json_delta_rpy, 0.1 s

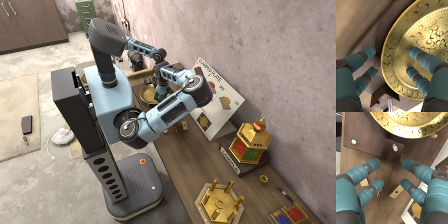R 324 65 133, 5 5 -100, 95 31 7, 30, tips 19 -24 130, 19 22 130, -19 22 130, -19 -22 130. L 385 276 61, -6 -7 -100, -71 -70 9, 48, tips 19 32 131, 19 -32 131, -19 -32 131, -19 32 131. Base. Camera 10 -657 896, 28 61 -74, 91 -42 0

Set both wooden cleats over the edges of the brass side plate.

{"right": {"position": {"x": 10.4, "y": -19.4, "z": -5.2}, "rotation": {"roll": 0.0, "pitch": 0.5, "yaw": -5.5}, "grip": 0.34}, "left": {"position": {"x": -1.9, "y": -3.8, "z": 19.4}, "rotation": {"roll": 0.1, "pitch": -0.2, "yaw": -0.2}, "grip": 0.35, "thumb": {"thumb_x": 0.0, "thumb_y": 1.1, "thumb_z": 0.0}, "index": {"index_x": 0.0, "index_y": -1.8, "index_z": 0.0}, "middle": {"middle_x": 0.0, "middle_y": -1.7, "middle_z": 0.0}, "ring": {"ring_x": 0.0, "ring_y": 1.7, "ring_z": 0.0}}}
